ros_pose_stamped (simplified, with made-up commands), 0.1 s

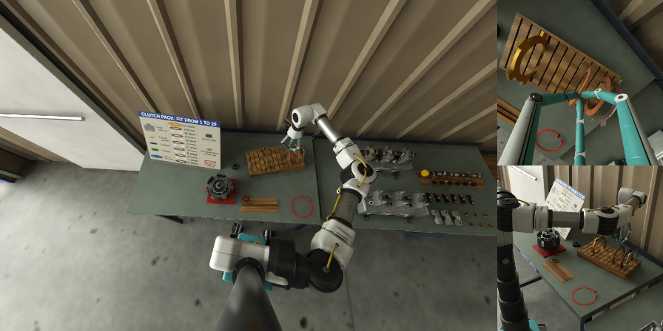R 649 -127 163, -1 0 -100, 36 -93 0, 7, tips 0 -10 198, 9 5 197, -8 5 197. Base. Camera 40 5 1122, 41 9 -91, 20 -98 0
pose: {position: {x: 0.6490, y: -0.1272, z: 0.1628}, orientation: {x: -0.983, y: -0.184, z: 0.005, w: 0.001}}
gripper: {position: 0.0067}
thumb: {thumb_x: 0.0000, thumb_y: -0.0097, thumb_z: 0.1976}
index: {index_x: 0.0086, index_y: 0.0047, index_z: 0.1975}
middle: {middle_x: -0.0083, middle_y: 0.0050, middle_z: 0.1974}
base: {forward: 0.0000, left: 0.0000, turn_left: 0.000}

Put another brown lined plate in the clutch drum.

pose: {position: {x: 0.6497, y: -0.1284, z: 0.1306}, orientation: {x: -0.983, y: -0.182, z: 0.003, w: 0.000}}
gripper: {position: 0.0000}
thumb: {thumb_x: 0.0000, thumb_y: -0.0080, thumb_z: 0.1975}
index: {index_x: 0.0062, index_y: 0.0037, index_z: 0.1970}
middle: {middle_x: -0.0059, middle_y: 0.0033, middle_z: 0.1969}
base: {forward: 0.0002, left: 0.0001, turn_left: 0.000}
